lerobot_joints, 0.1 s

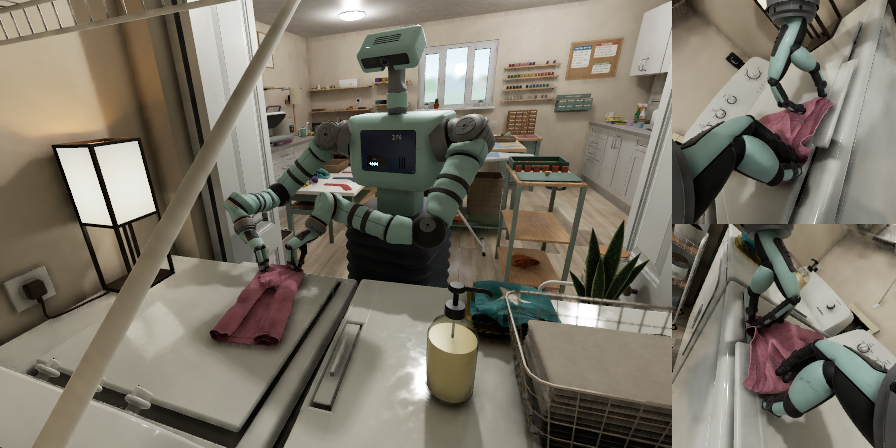R joints 21 42 -16 98 101 -83 -18, 451 -220 28, 3 13 -99, 43 89 13, 30, tips 12 15 105, 18 57 105, 3 58 105. L joints 49 4 -65 95 33 -102 98, 408 -129 31, 16 -5 -99, -94 29 -16, 0, tips 14 -26 105, 19 -38 104, 3 -40 105. Torso joints 344. Base. Camera 1015 464 470, -76 -55 -35, -57 82 -6
{"right_j1.pos": 21.3, "right_j2.pos": 42.4, "right_j3.pos": -15.5, "right_j4.pos": 98.1, "right_j5.pos": 101.1, "right_j6.pos": -82.8, "right_j7.pos": -18.1, "right_grip.pos": 37, "right_thumb_x.pos": 12.3, "right_thumb_y.pos": 15.3, "right_thumb_z.pos": 104.6, "right_index_x.pos": 17.7, "right_index_y.pos": 57.4, "right_index_z.pos": 105.5, "right_middle_x.pos": 3.2, "right_middle_y.pos": 57.6, "right_middle_z.pos": 105.2, "left_j1.pos": 48.5, "left_j2.pos": 4.0, "left_j3.pos": -65.3, "left_j4.pos": 94.8, "left_j5.pos": 33.3, "left_j6.pos": -101.6, "left_j7.pos": 97.8, "left_grip.pos": 0, "left_thumb_x.pos": 13.8, "left_thumb_y.pos": -26.2, "left_thumb_z.pos": 104.9, "left_index_x.pos": 18.7, "left_index_y.pos": -38.3, "left_index_z.pos": 104.1, "left_middle_x.pos": 3.1, "left_middle_y.pos": -39.6, "left_middle_z.pos": 105.1, "t1.pos": 344.3, "forward.pos": 0.0, "left.pos": 0.0, "turn_left.pos": 0.0}

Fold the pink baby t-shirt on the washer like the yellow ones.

{"right_j1.pos": 20.8, "right_j2.pos": 41.9, "right_j3.pos": -15.0, "right_j4.pos": 97.7, "right_j5.pos": 101.4, "right_j6.pos": -82.1, "right_j7.pos": -19.5, "right_grip.pos": 24, "right_thumb_x.pos": 12.4, "right_thumb_y.pos": 21.3, "right_thumb_z.pos": 104.6, "right_index_x.pos": 17.7, "right_index_y.pos": 51.4, "right_index_z.pos": 105.5, "right_middle_x.pos": 3.2, "right_middle_y.pos": 52.6, "right_middle_z.pos": 105.2, "left_j1.pos": 48.5, "left_j2.pos": 4.0, "left_j3.pos": -65.3, "left_j4.pos": 94.8, "left_j5.pos": 33.3, "left_j6.pos": -101.6, "left_j7.pos": 97.8, "left_grip.pos": 0, "left_thumb_x.pos": 13.7, "left_thumb_y.pos": -39.3, "left_thumb_z.pos": 101.1, "left_index_x.pos": 16.8, "left_index_y.pos": -31.5, "left_index_z.pos": 100.9, "left_middle_x.pos": 3.5, "left_middle_y.pos": -36.3, "left_middle_z.pos": 103.2, "t1.pos": 344.2, "forward.pos": 0.1, "left.pos": 0.1, "turn_left.pos": 0.0}
